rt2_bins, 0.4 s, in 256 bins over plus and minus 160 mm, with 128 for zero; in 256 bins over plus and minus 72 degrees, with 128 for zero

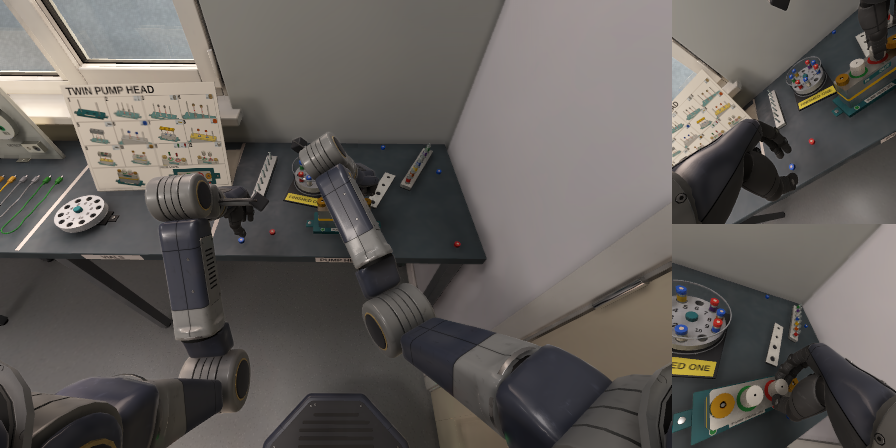R 602 -43 112, 0 0 -100, 74 -67 0, 18, tips 14 30 125, 24 63 126, 7 63 126, -10 40 59, -21 40 54. L 500 211 133, -1 0 -100, -100 0 1, 29, tips 15 -25 124, 24 -69 125, 6 -69 126, -10 -40 66, -22 -39 60. Base. Head 0 52. Camera 110 2 636, 61 0 -79, 0 -100 0

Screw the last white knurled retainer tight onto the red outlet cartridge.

0 128 128 128 128 128 132 208 126 117 130 129 134 130 128 134 130 128 128 128 128 128 128 128 128 128 128 128 128 177 128 128 128 128 128 128 128 128 128 128 128 128 128 128 128 128 128 128 128 128
